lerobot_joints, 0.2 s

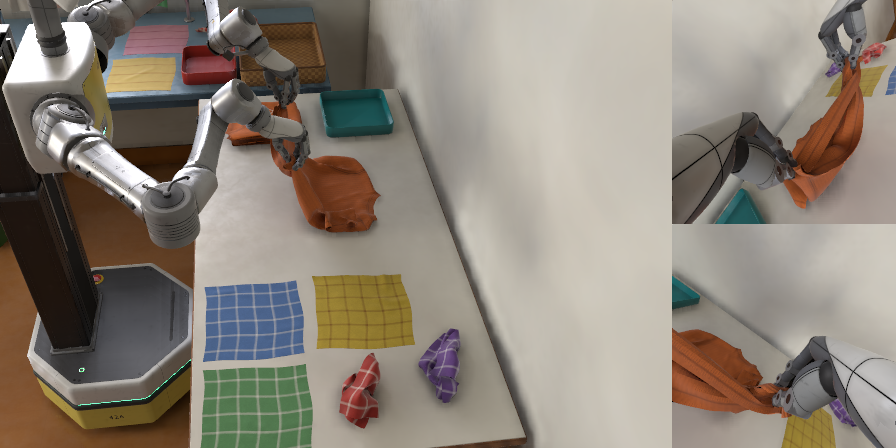R joints 66 69 -59 135 48 -85 82, 603 -206 255, 11 0 -99, 99 0 11, 0, tips 17 40 135, 25 54 136, 6 54 136, -11 51 131. L joints 91 62 -87 130 50 -55 73, 600 62 254, 11 -6 -99, -85 52 -12, 0, tips 17 -44 135, 27 -54 136, 5 -53 135, -11 -51 131. Torso joints 675. Base. Camera 507 -1561 1288, 11 73 -68, 99 -13 2
{"right_j1.pos": 65.9, "right_j2.pos": 68.5, "right_j3.pos": -58.6, "right_j4.pos": 135.5, "right_j5.pos": 47.8, "right_j6.pos": -84.9, "right_j7.pos": 81.8, "right_grip.pos": 0, "right_thumb_x.pos": 16.8, "right_thumb_y.pos": 39.9, "right_thumb_z.pos": 134.6, "right_index_x.pos": 25.4, "right_index_y.pos": 54.5, "right_index_z.pos": 135.8, "right_middle_x.pos": 6.4, "right_middle_y.pos": 54.3, "right_middle_z.pos": 136.2, "right_ring_x.pos": -11.2, "right_ring_y.pos": 51.1, "right_ring_z.pos": 131.3, "left_j1.pos": 91.1, "left_j2.pos": 62.2, "left_j3.pos": -87.2, "left_j4.pos": 130.4, "left_j5.pos": 50.4, "left_j6.pos": -54.7, "left_j7.pos": 73.5, "left_grip.pos": 0, "left_thumb_x.pos": 17.5, "left_thumb_y.pos": -44.2, "left_thumb_z.pos": 134.6, "left_index_x.pos": 26.6, "left_index_y.pos": -53.6, "left_index_z.pos": 135.6, "left_middle_x.pos": 5.1, "left_middle_y.pos": -53.0, "left_middle_z.pos": 135.4, "left_ring_x.pos": -11.1, "left_ring_y.pos": -51.2, "left_ring_z.pos": 131.2, "t1.pos": 674.8, "forward.pos": 0.0, "left.pos": 0.0, "turn_left.pos": 0.0}

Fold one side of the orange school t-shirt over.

{"right_j1.pos": 65.1, "right_j2.pos": 69.2, "right_j3.pos": -60.0, "right_j4.pos": 137.6, "right_j5.pos": 47.4, "right_j6.pos": -84.8, "right_j7.pos": 83.4, "right_grip.pos": 0, "right_thumb_x.pos": 23.6, "right_thumb_y.pos": 87.4, "right_thumb_z.pos": 106.7, "right_index_x.pos": 17.8, "right_index_y.pos": 27.0, "right_index_z.pos": 120.6, "right_middle_x.pos": 5.0, "right_middle_y.pos": 37.3, "right_middle_z.pos": 126.2, "right_ring_x.pos": -11.2, "right_ring_y.pos": 51.8, "right_ring_z.pos": 131.3, "left_j1.pos": 90.3, "left_j2.pos": 62.1, "left_j3.pos": -87.7, "left_j4.pos": 132.1, "left_j5.pos": 50.2, "left_j6.pos": -55.4, "left_j7.pos": 74.1, "left_grip.pos": 0, "left_thumb_x.pos": 24.2, "left_thumb_y.pos": -89.8, "left_thumb_z.pos": 106.7, "left_index_x.pos": 17.4, "left_index_y.pos": -26.4, "left_index_z.pos": 120.4, "left_middle_x.pos": 4.8, "left_middle_y.pos": -39.5, "left_middle_z.pos": 127.0, "left_ring_x.pos": -11.1, "left_ring_y.pos": -51.2, "left_ring_z.pos": 131.2, "t1.pos": 677.1, "forward.pos": 0.0, "left.pos": 0.0, "turn_left.pos": 0.0}
